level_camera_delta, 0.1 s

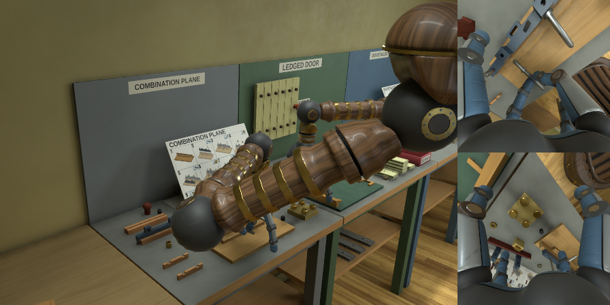R 275 613 1350, 0 100 0, -73 0 -68, 195, tips 0 -110 179, 110 0 179, 0 109 179, -110 0 179. L 61 651 1130, -9 99 10, 73 0 68, 3, tips 0 11 178, 115 0 177, 0 -12 179, -115 0 177. Base. Camera 728, 0 33 94, 100 -1 0

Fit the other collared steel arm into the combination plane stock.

R500500500500500500497t500506500i494500500m500495500r506500500 L500500501501499501497t500481487i501500500m500529479r499500500 B500500500
